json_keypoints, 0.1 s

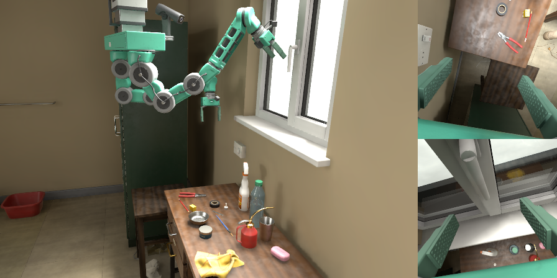R 588 -496 875, 73 -13 -67, -18 -98 0, 96. L 478 -29 473, -4 -21 -98, -99 15 1, 104. Base. Camera -392 -1670 875, 45 85 -28, 89 -46 3
{"right": {"points": [500.3, -480.4, 955.7, 598.1, -439.1, 875.1, 577.5, -553.3, 875.1]}, "left": {"points": [483.1, -4.5, 590.7, 416.8, -20.0, 474.0, 539.4, -38.8, 472.8]}, "base": [0.0, 0.0, 0.000]}

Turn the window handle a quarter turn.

{"right": {"points": [524.0, -483.1, 939.7, 619.2, -456.9, 859.3, 604.0, -540.9, 859.3]}, "left": {"points": [483.2, -4.5, 591.1, 416.9, -19.9, 474.4, 539.5, -38.8, 473.2]}, "base": [-0.2, 0.0, 0.000]}
